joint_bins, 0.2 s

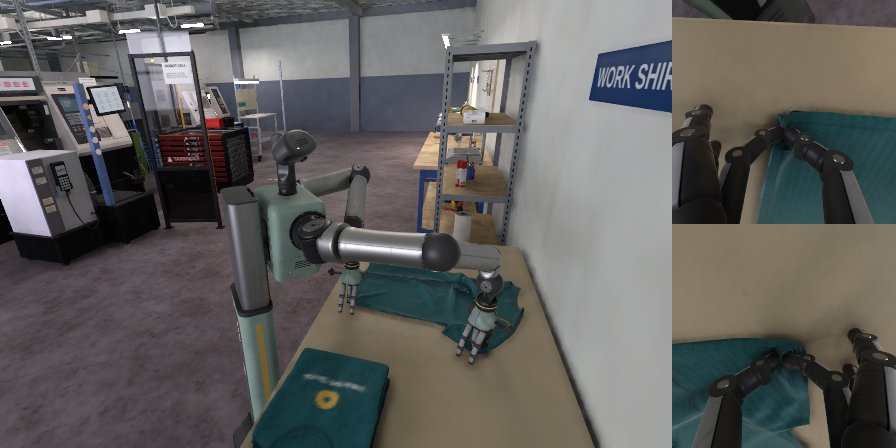R joints 106 57 -128 86 -67 10 -74, 528 -456 17, -2 -1 -100, -98 -21 3, 0, tips 0 -11 142, 23 78 145, 0 4 141, -23 78 145. L joints 103 -4 -114 127 -61 -4 85, 270 -35 19, -2 -3 -100, 67 74 -4, 0, tips 0 9 144, 23 -84 142, 0 -6 148, -23 -82 143. Torso joints 682. Base. Camera -243 -1139 822, 35 86 -36, 92 -39 -3

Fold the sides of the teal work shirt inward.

128 128 128 128 128 128 128 0 128 128 128 128 128 128 128 128 128 128 128 128 128 128 128 128 128 128 128 1 128 128 128 128 131 129 128 128 128 128 129 128 128 128 128 128
